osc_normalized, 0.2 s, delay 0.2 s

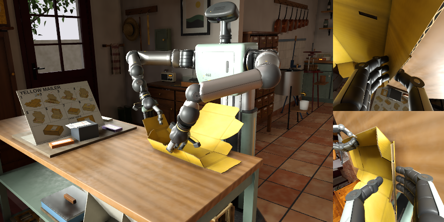R 445 -158 97, 5 60 -80, -7 -80 -60, 28, tips 0 -22 144, 23 24 146, 0 24 146, -23 24 146. L 569 44 51, -21 -54 -81, 97 0 -25, 0, tips 0 11 144, 23 -8 146, 0 -5 146, -23 -3 144. Base. Camera 1420 765 510, -72 -64 -25, -66 75 -3

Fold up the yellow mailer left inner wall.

[0.024, 0.244, -0.001, -0.118, 0.015, 0.011, 0.53, 0.000, -0.069, 0.021, 0.000, 0.033, 0.009, 0.000, 0.032, 0.009, 0.000, 0.032, 0.009, 0.000, 0.000, 0.000, 0.000, 0.000, 0.000, 1.00, 0.000, 0.000, 0.000, 0.000, 0.000, 0.000, 0.000, 0.000, 0.000, 0.000, 0.000, 0.000, 0.000, 0.000, 0.000]
